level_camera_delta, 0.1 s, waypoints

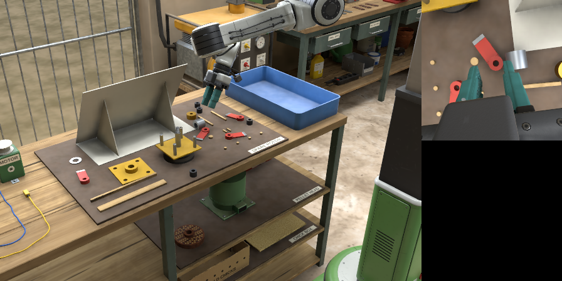R -15 778 1628, -36 85 -38, -65 7 76, 30. Base. Camera 903, 0 50 87, 100 1 0

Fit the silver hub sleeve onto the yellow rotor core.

R493519518493503499530 B500500500
